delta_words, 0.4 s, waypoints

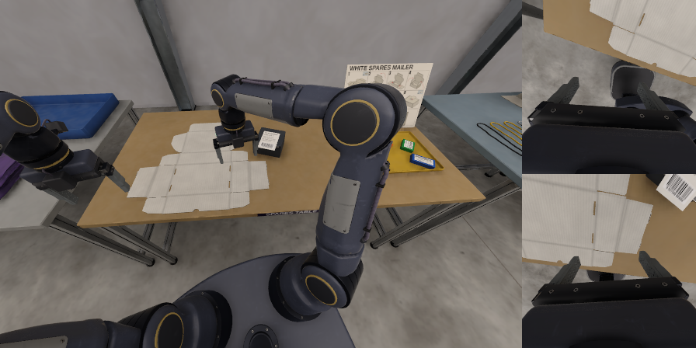R -79 440 424, 0 100 0, 95 0 31, 110. L -416 382 237, 0 100 0, 95 0 31, 110. Base. Head -18 52. Camera 598, 0 79 61, 100 0 0

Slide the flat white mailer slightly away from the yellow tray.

R left 2 near 1 tipaway 0 L left 2 near 1 tipaway 0 B507612433
